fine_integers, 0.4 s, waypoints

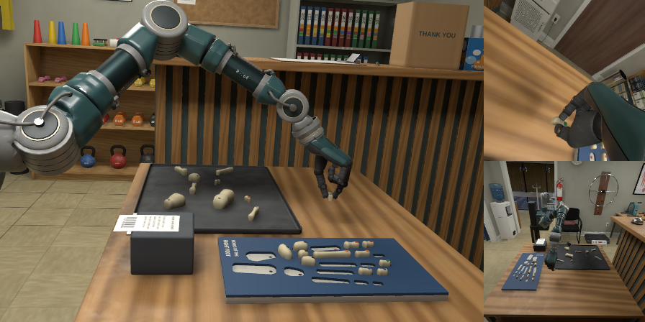R 194 -748 84, -4 1 -100, -20 -98 0, 0, tips 15 37 124, 16 58 125, 7 44 67, -10 41 59, -22 41 54. Base. Camera -770 -388 413, 96 -15 -26, -14 -99 6
19425,-74798,8374,-31162,3217,606,0,1512,3693,12431,1589,5832,12521,663,4419,6663,-1033,4147,5923,-2157,4057,5390,0,0,0

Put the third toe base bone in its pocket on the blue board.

16301,-77761,8396,-31282,-2906,956,0,1593,4341,12250,1672,5263,12338,657,4412,6643,-1052,4169,5894,-2091,4012,5414,5,-1,-3
